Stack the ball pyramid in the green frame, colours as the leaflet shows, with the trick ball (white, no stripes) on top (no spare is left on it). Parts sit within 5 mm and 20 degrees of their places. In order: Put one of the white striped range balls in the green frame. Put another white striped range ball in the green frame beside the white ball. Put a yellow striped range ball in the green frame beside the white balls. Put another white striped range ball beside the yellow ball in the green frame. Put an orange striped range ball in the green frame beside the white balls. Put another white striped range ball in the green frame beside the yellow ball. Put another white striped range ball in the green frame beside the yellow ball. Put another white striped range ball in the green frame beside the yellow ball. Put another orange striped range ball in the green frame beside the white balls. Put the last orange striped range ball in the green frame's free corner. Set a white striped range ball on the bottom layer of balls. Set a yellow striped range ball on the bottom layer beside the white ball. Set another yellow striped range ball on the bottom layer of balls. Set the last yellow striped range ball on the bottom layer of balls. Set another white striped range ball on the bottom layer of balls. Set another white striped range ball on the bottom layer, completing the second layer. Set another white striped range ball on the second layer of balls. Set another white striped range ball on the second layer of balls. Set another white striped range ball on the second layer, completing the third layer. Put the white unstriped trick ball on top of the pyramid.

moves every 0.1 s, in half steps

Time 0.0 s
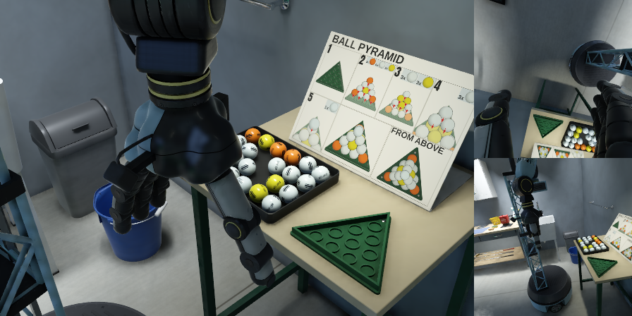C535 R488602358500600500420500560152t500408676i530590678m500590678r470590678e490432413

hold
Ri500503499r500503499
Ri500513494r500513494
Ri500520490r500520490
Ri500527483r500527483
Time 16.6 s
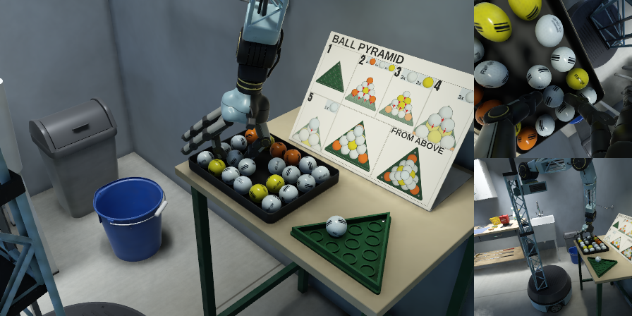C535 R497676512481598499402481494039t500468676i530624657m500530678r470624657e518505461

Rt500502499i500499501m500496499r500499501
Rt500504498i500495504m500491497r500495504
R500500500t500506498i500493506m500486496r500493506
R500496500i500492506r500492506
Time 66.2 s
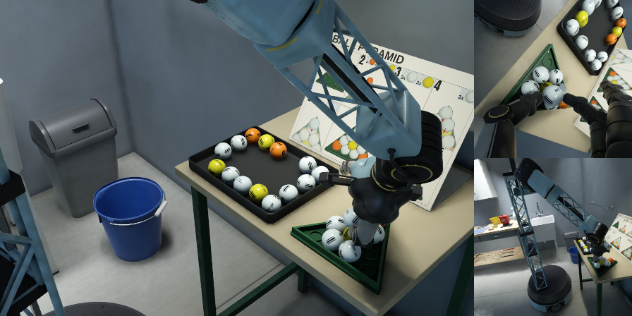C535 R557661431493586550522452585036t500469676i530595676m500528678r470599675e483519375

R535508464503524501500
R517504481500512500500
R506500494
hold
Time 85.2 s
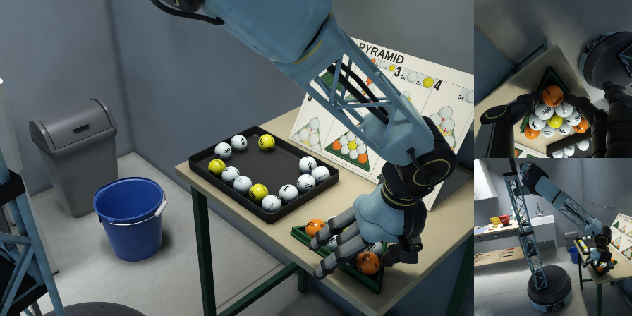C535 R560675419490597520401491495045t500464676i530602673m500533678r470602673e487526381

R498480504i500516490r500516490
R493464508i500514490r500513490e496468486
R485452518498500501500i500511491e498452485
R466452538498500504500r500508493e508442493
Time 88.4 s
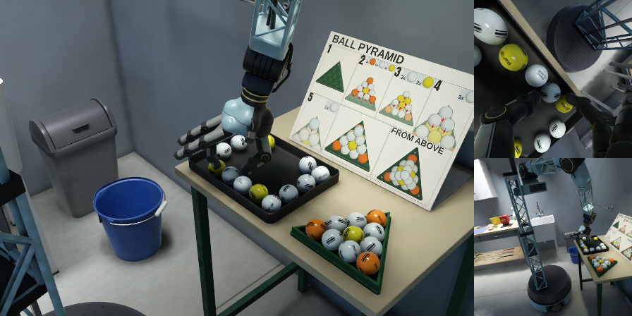C535 R495673494471596501404471503046t500464676i530625657m500534678r470624657e515508433

R499520498t500505500m500495500
R500512500
Rt500505500m500495500
Rt500505500m500501500
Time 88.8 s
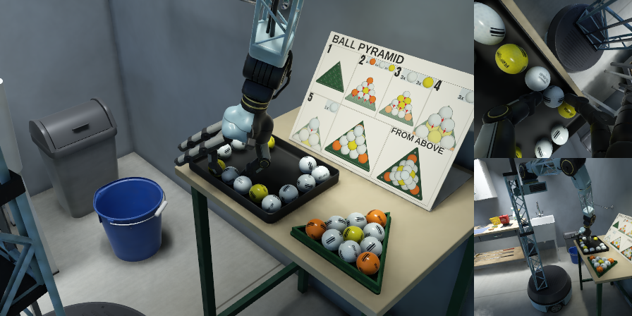C535 R495676494471596501404471503039t500468676i530625657m500531678r470624657e515511434

Rt500501499i500499501m500497499
R498500501498500501500t500503499i500496504m500491498r500496503
Rt500506498i500493506m500486496r500493506
Ri500493506r500492506
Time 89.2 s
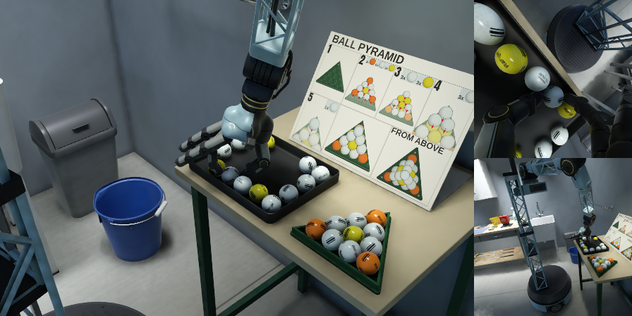C535 R495676494471596501404471503037t500469676i530622660m500529678r470621660e515511434

Rt500508498i500492506m500488497r500492506
R501494502i500492506r500492506
R501486502i500492506r500492505
R502468499i500492505m500489497r500492505
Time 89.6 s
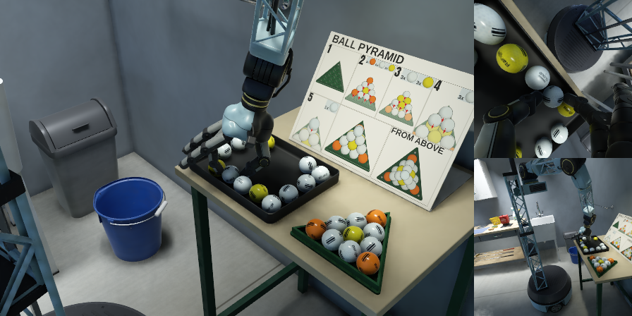C535 R495675494471596500404471503037t500469676i530612667m500529678r470611667e515509434

R502450496i500492505r500492505e500458484
R513434486502500499500i500494504r500492505e496444470
R527426471501500497500i500493504r500492505
R545430451500498496500i500496502r500492504e487434450
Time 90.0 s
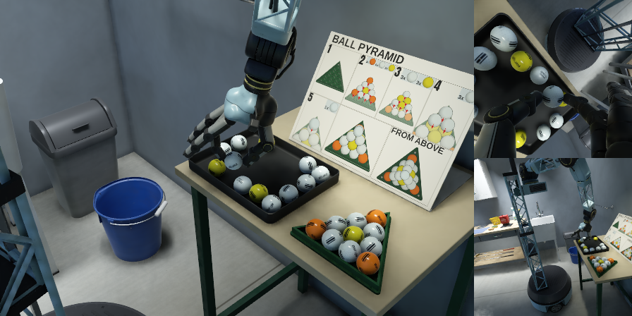C535 R498662491472596501404472503037t500469676i530604673m500529678r470601673e515497429

R561440437500496496500e480446433
R570462425500496496500i500498501e478466434
R573480423500496496500e478484439
R572492426500496496500e480494445
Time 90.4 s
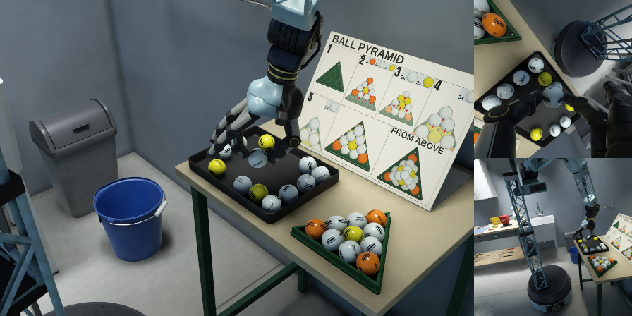C535 R512653476476597500403476500037t500469676i530600674m500529678r470596676e510489416

R574498425500498493500e480500449
R573502423499498491500e481502455
R571500424499496491500e481502460
R571500424499496494500e480506458
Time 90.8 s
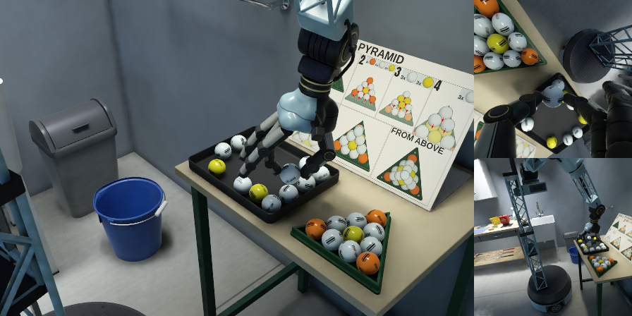C535 R528653460481598500402481497037t500469676i530599675m500529678r470596676e506489406

R571502424499496494500e482514462
R565506432500498493500e484512468
R553508444500498493500e488518475
R536504463
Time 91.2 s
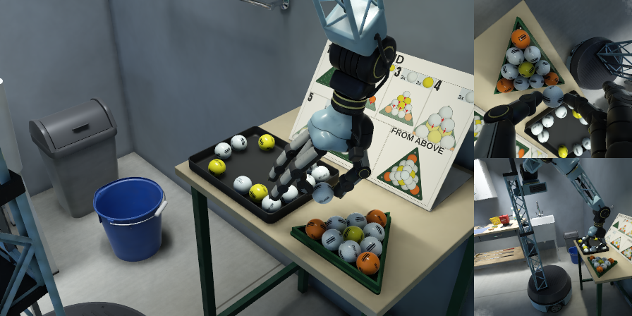C535 R541654447484599500401484495037t500469676i530599675m500529678r470596676e502493398

R519502482498498497500
R506504494
hold
hold
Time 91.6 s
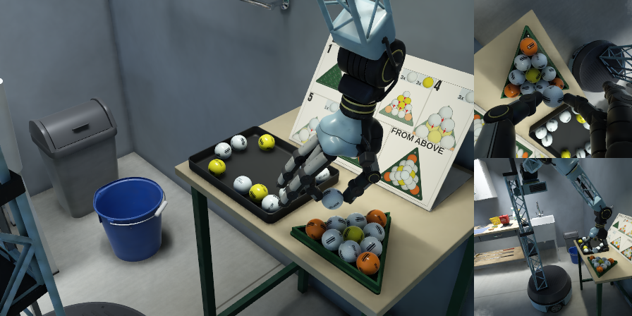C535 R545655443486599499401486494037t500469676i530599675m500529678r470596676e502493397

hold
R497514499
R497528499
R497538499
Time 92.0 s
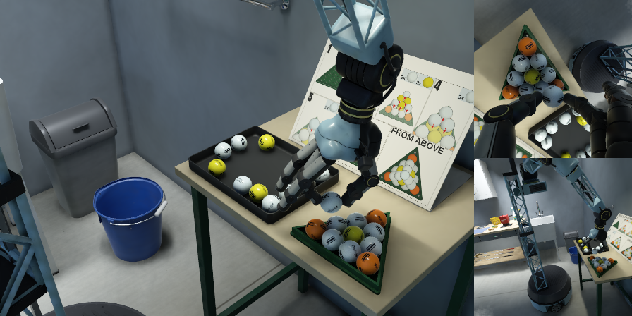C535 R544658443486599499401486494037t500469676i530599675m500529678r470596676e502496398

R500538500
R498534501
R500526500t500506498i500499500m500492498r500499500
R500518500t500502499m500497499
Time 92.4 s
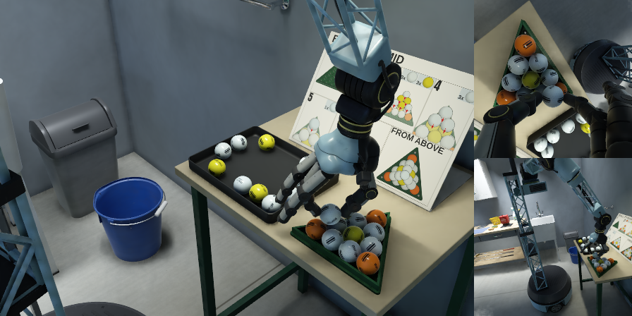C535 R545665443486599499401486494037t500469676i530599675m500529678r470595676e503502400

R498512501t500499500i500501500m500501500r500501500
R500504500i500501500r500501500
Rt500499500
Rt500499500m500501500
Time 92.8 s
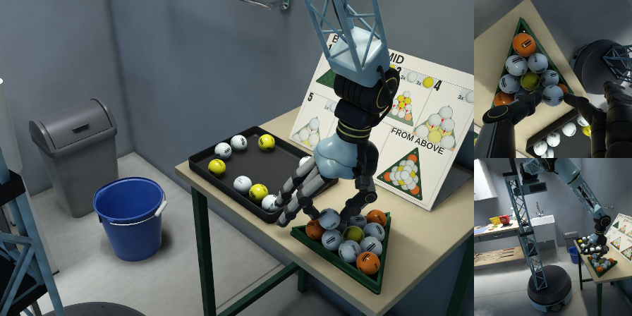C535 R544666443486599499401486494039t500468676i530599675m500530678r470596676e504503400

Rt500497500m500503500
Rt500497500
hold
Ri500512492r500514492
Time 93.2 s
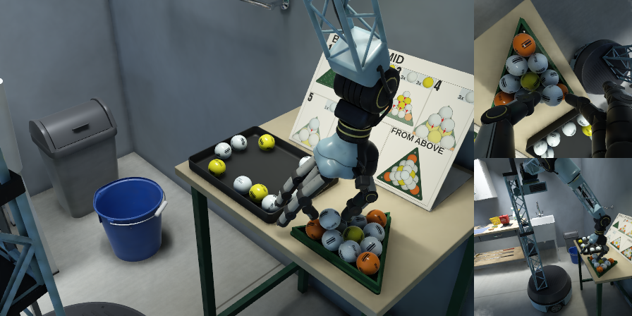C535 R544666443486599499401486494045t500465676i530599675m500533678r470596676e504503400

Rt500499500i500519488r500518489
R500494500i500519487m500501500r500522486
R498486501i500513490r500516489e494490490
R496470505r500510492
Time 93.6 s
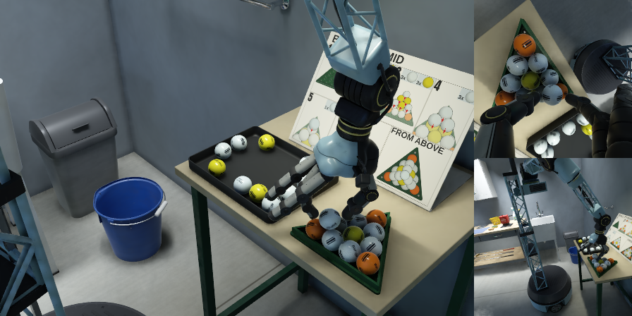C535 R545666443486599499401486494046t500464676i530618663m500534678r470617663e503502399

R490458510498496501500
R475456528495490503500i500505496r500502498
R457462546492486507500
R445476560491482508500i500505496r500503497e525466555
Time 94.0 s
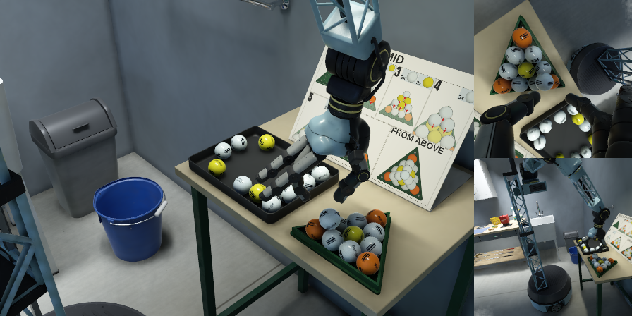C535 R539656448484599495402484489047t500464676i530622660m500534678r470621661e505492404

R439490566488480507500i500503497r500505496e529478571
R433502569486478508500e533496580
R433510571486478508500i500502498e532504588
R433522571485478506500i500504497e532514599
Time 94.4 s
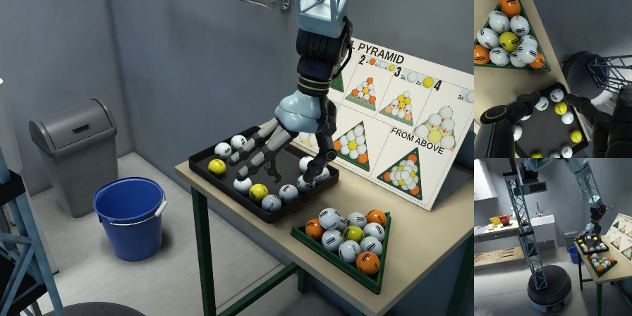C535 R525656462482597483406478475047t500464676i530622660m500534678r470623659e512490420

R433532569485478506500e529528601
R442530564487480505500i500502498e523530595
R449528552489484504500
R466522533492490502500
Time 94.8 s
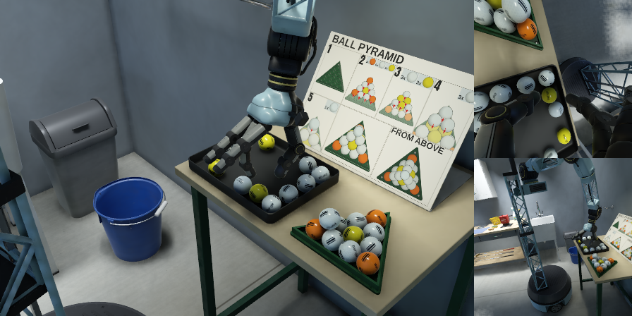C535 R513663475481594472411472464047t500464676i530625657m500534678r470623658e517496440

R482510517497494502500
R494504506
hold
hold
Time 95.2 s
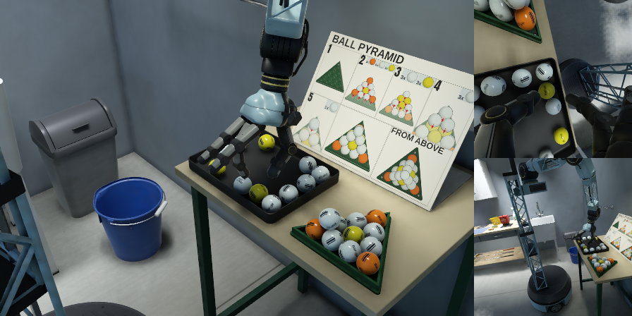C535 R510664477481593470412470462047t500464676i530625657m500534678r470623658e517497444

hold
R501514502
R501528502e500526504
R499538503e499538503
